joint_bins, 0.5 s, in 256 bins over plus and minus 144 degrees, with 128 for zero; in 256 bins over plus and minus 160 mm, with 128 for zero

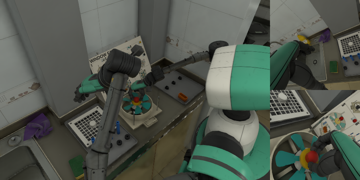R joints 86 68 -96 116 52 -50 51, 505 -219 873, -1 2 -100, 98 20 0, 24, tips 13 28 124, 23 67 125, 6 67 125, -10 41 57, -21 41 52. L joints 107 49 -50 114 81 -114 57, 424 172 1247, 0 0 -100, -100 0 0, 96, tips 15 12 123, 21 -106 124, 4 -106 125, -13 -107 122, -28 -104 102. Torso joints 253. Base. Camera 110 507 1719, 36 -63 -69, -87 -49 1

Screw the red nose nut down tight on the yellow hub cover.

125 112 132 122 123 91 177 26 129 128 128 128 128 128 128 128 128 128 129 127 128 128 128 128 128 128 128 128 128 128 255 128 128 128 128 128 128 128 128 128 128 128 128 128 128 128 128 128 128 128
